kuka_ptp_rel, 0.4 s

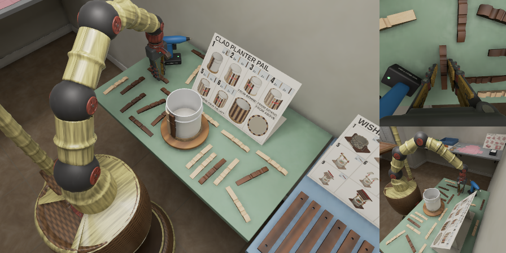R joints -27 30 24 77 0 49 -62, 617 303 24, 0 -1 -100, -100 0 0, 30. Torso joints 124. Base. Camera 23 -472 1001, 40 38 -83, 69 -72 0

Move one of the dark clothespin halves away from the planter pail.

PTP_REL {A1 0.01, A2 0.14, A3 0.11, A4 0.00, A5 0.00, A6 -0.24, A7 0.00}
